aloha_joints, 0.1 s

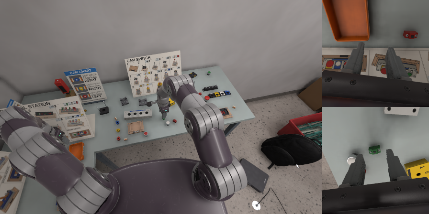R joints -13 62 23 64 0 30 90, 522 -82 69, 1 0 -100, 97 23 1, 44. L joints 48 66 13 68 1 33 -52, 389 545 77, 0 -1 -100, 7 100 -1, 44. Torso joints 890. Base. Camera 15 -6 894, 56 -7 -82, -12 -99 0
[0.830, 1.157, 0.235, 1.179, 0.016, 0.575, -0.910, 0.47, -0.225, 1.074, 0.406, 1.124, 0.001, 0.525, 1.565, 0.47, 0.890, 0.000, 0.000, 0.000]

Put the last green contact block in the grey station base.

[0.903, 1.293, 0.152, 0.999, 0.001, 0.692, -0.883, 0.47, -0.224, 1.075, 0.406, 1.123, 0.001, 0.526, 1.564, 0.47, 0.890, 0.000, 0.000, 0.000]
